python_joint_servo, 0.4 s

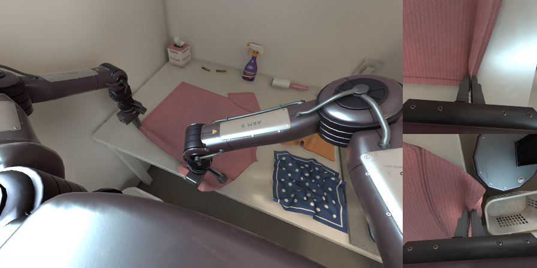R joints 97 -13 -118 96 -60 3 118, 318 105 26, 0 0 -100, -99 17 -1, 5. L joints 94 68 -119 77 -66 7 0, 467 495 26, 0 0 -100, -98 17 0, 3. Torso joints 707. Base. Head 20 54. Camera 124 29 628, 55 20 -81, 34 -94 0
right.servo_j([1.693, -0.223, -2.064, 1.681, -1.045, 0.056, 2.060])
right.gripper.move(0.005)
left.servo_j([1.636, 1.182, -2.070, 1.340, -1.146, 0.120, 0.003])
left.gripper.move(0.003)
torso.move(0.707)
base.move(0.000, 0.000, 0.000)
head.move(0.350, 0.947)

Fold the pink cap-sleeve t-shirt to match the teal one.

right.servo_j([1.676, -0.251, -2.039, 1.730, -1.071, 0.020, 2.132])
right.gripper.move(0.007)
left.servo_j([1.649, 1.282, -2.064, 1.440, -1.158, 0.074, -0.006])
left.gripper.move(0.000)
